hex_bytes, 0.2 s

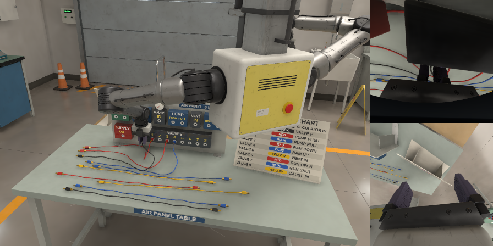R 500 303 1432, 0 100 0, 91 0 42, 94. L -209 747 1344, 2 100 9, 99 0 -17, 13. Base. Camera 828, 1 43 90, 100 -3 0

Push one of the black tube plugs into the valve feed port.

80080080080080080000083B7FB7EE8018AF7F9FF3800800800
